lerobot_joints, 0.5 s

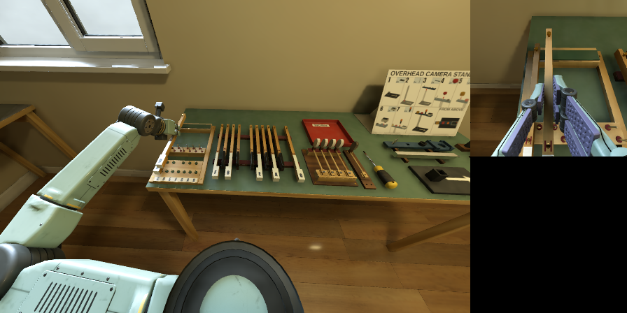R joints -88 88 80 109 104 55 -21, 796 251 98, 73 -5 -68, -7 -100 0, 12. Torso joints 568. Camera 236 -2 518, 69 -1 -73, -2 -100 0
{"j1.pos": -87.9, "j2.pos": 88.1, "j3.pos": 79.8, "j4.pos": 109.2, "j5.pos": 103.8, "j6.pos": 55.5, "j7.pos": -20.9, "grip.pos": 10, "t1.pos": 568.2}

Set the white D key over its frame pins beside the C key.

{"j1.pos": -88.0, "j2.pos": 87.3, "j3.pos": 80.9, "j4.pos": 109.2, "j5.pos": 105.1, "j6.pos": 54.9, "j7.pos": -21.0, "grip.pos": 6, "t1.pos": 568.3}
